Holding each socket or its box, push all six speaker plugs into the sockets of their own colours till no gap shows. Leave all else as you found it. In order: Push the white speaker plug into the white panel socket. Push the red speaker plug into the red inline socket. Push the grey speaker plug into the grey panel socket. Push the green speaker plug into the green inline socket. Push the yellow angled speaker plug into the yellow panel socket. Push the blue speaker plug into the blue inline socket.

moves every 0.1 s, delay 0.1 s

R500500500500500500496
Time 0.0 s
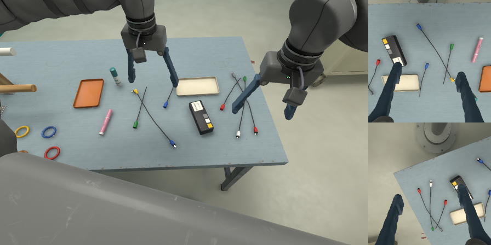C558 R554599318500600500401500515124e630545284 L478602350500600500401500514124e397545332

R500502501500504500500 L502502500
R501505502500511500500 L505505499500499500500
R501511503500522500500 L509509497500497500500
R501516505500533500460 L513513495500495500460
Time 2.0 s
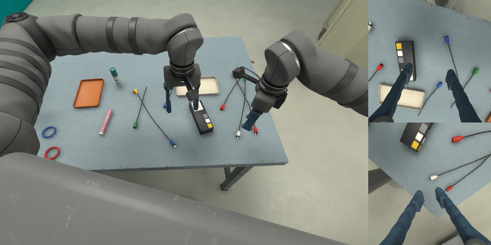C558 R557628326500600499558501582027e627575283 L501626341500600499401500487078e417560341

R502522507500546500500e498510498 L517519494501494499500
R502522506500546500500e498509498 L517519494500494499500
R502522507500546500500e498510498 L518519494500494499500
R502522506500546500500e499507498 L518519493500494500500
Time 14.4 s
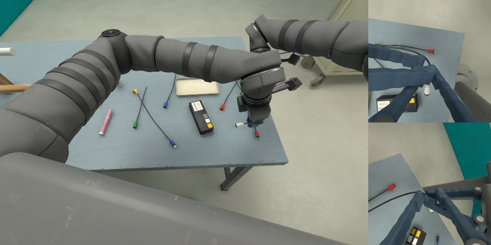C558 R563619328501560420471423443028e593550309 L560626327529595513506511401003e461570343

hold
hold
hold
hold
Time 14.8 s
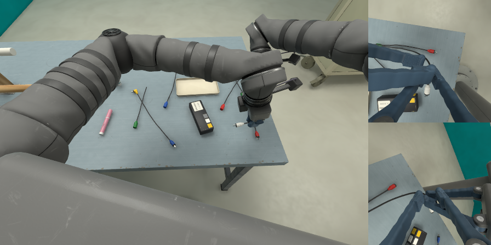C558 R563619328501560420470424443028e593550309 L560626327529595513506512401003e461570343

R511500498 L492500499
R521500496 L485500498
R529500494 L479500498
R530500492 L477501498
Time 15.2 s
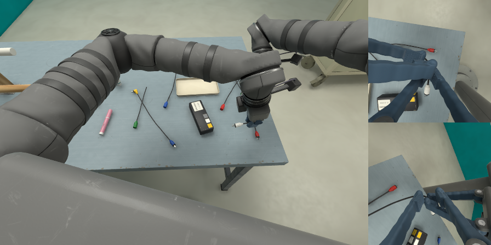C558 R566619328501560420470424442027e595550308 L558626326529595513506512401002e460570343

R530500492 L477501498
R529500492 L478501498
R521500494 L485500498
hold
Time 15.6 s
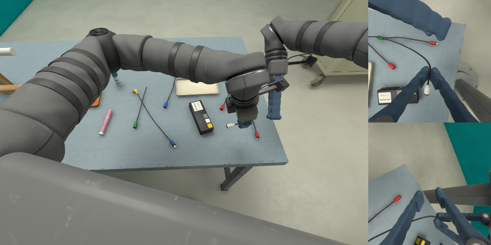C558 R575619325501560420471424442027e602548305 L551626326529595513506512401002e453570344

hold
hold
hold
hold
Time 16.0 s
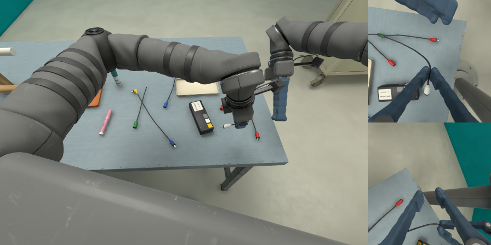C558 R578619325501560420471424442027e604548304 L549626325529595512506511401002e451570344

hold
hold
hold
hold
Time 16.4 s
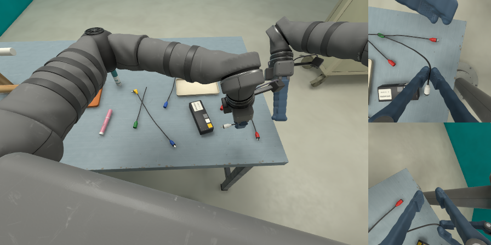C558 R578619325501560420471424442027e604548304 L549626325529595512506511401002e451570344

hold
hold
hold
R500501500504499505500 L501500502497498498500
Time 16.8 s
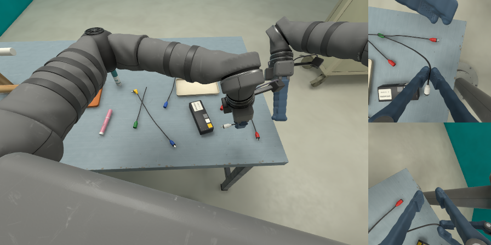C558 R578619325501560420471424442027e604548304 L549626325529595512506511401002e451570344

R500502500509499512500 L502500504494495496500
R500504501516497521500 L504501507490490492500
R500505501522496528500 L507501509486487490500
R500504502527495532500 L508501511483485489500
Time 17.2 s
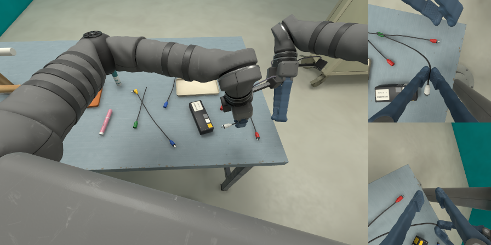C558 R578620324496566425479426436027e610549300 L550626326532594509511506401002e449573343

R500504502529495533500 L508500512482484489500
R500503503531494532500 L508501512481484489500
R500503503532493531500 L508501512481484490500
R499502503533493530500 L509501512480484490500
